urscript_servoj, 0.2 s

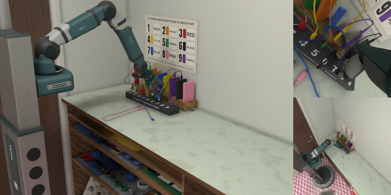R joints 4 57 97 -14 -6, 677 -28 73, 5 -7 -100, 100 2 5, 5, tips 18 32 107, 18 59 108, 6 45 63. Torso joints 741. Base. Camera -550 -1573 732, 56 76 -32, 80 -60 -1
servoj([0.0643, 0.9980, 1.6877, -0.2411, -0.1107])
rq_move(242)
set_thumb([0.018, 0.032, 0.107])
set_index([0.018, 0.059, 0.108])
set_middle([0.006, 0.045, 0.063])
set_torso([0.741])
set_base([0.000, 0.000, 0.0000])

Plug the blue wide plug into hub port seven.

servoj([0.0604, 1.0293, 1.6368, -0.2227, -0.1077])
rq_move(255)
set_thumb([0.018, 0.042, 0.102])
set_index([0.020, 0.050, 0.102])
set_base([0.000, 0.000, -0.0002])
